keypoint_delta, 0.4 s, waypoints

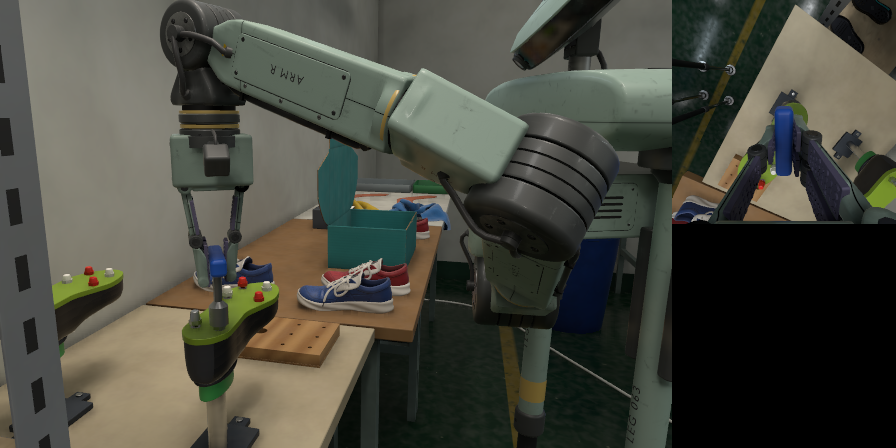R -136 168 570, 0 100 0, -96 0 -29, 16. Camera 420, 0 21 98, 100 0 0

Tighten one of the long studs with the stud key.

R500505500481500503519500498
